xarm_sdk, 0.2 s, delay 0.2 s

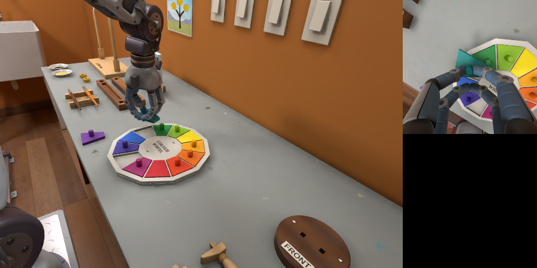R 688 242 876, 0 11 -99, 60 -79 -9, 8, tips 19 -12 146, 18 12 146, -18 6 144, -18 -6 143. Camera 452 -352 1201, 51 68 -53, 82 -58 4
arm.set_servo_cartesian([687.7, 242.3, 876.0, -174.9, -3.5, 36.9])
arm.set_gripper_position(55)
arm.move_thumb(18.8, -12.1, 145.6)
arm.move_index(18.4, 12.1, 146.0)
arm.move_middle(-18.4, 5.5, 143.6)
arm.move_ring(-18.4, -5.6, 143.5)

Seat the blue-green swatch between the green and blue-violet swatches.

arm.set_servo_cartesian([667.5, 235.2, 852.1, -173.2, -1.4, 14.9])
arm.set_gripper_position(0)
arm.move_thumb(17.8, 0.9, 139.7)
arm.move_index(19.4, -5.4, 138.6)
arm.move_middle(-18.4, -6.4, 137.9)
arm.move_ring(-18.4, 6.3, 137.8)
